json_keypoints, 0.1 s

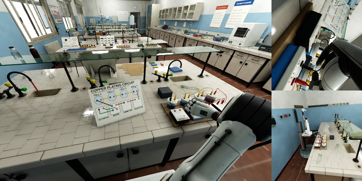R 539 -429 1014, 89 -32 -32, 35 94 1, 11, tips 24 44 155, 25 90 157, 9 61 105, -14 58 93, -30 56 85. Base. Camera 27 138 1599, 80 -15 -59, -18 -98 0
{"arm": {"points": [432.3, -390.0, 1052.2, 534.0, -443.3, 1014.2, 544.6, -414.6, 1014.5], "thumb": [24.4, 43.6, 154.9], "index": [25.1, 89.5, 156.5], "middle": [9.1, 61.4, 104.8], "ring": [-13.9, 57.7, 93.0], "little": [-29.9, 55.6, 84.9]}, "base": [0.0, 0.0, 0.000]}

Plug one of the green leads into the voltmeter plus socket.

{"arm": {"points": [398.3, -379.4, 1064.3, 500.4, -431.9, 1026.2, 510.8, -402.9, 1026.6], "thumb": [24.5, 43.7, 154.9], "index": [25.1, 89.1, 156.4], "middle": [9.1, 61.5, 105.3], "ring": [-13.9, 57.1, 93.6], "little": [-29.5, 55.6, 85.0]}, "base": [0.0, 0.1, 0.000]}
